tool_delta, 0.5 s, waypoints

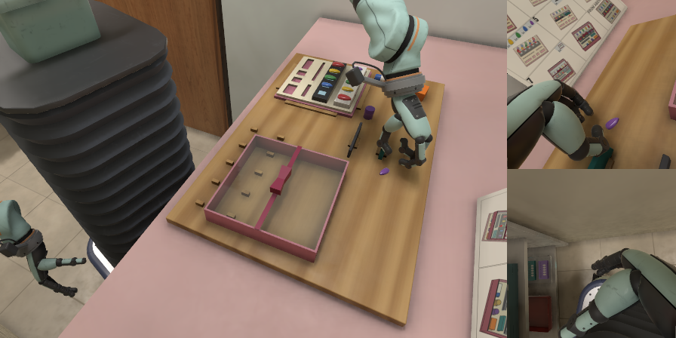R -427 704 311, 88 47 -3, -44 80 -41, 81, tips 13 -10 103, 18 89 104, 3 90 105. L 240 415 394, -16 98 -10, -56 0 83, 9, tips 14 -24 90, 15 -54 91, 5 -36 62. Base. Camera 1255, -2 74 67, 100 2 0

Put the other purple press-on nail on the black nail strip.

R500500500t500500500i500500500m500500500 L508501517498500499501t500500500i500499500m500500500 B500500500
